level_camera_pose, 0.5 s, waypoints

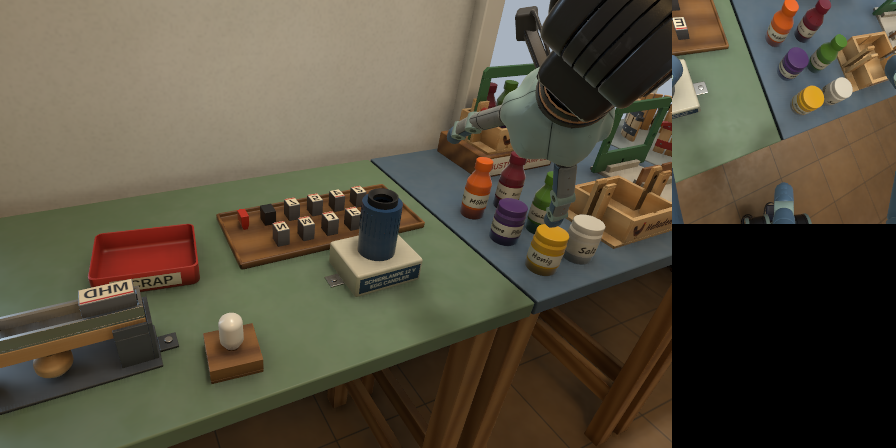R 230 209 492, 20 65 74, 96 3 -28, 142, tips 0 -82 147, 71 41 147, -71 41 147. Base. Camera 453, 3 55 84, 100 -6 0
R557552373520565574596503472142t500500500i500500500m500500500 B500500500

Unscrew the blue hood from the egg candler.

R558552373520565574596503472142 B529542500
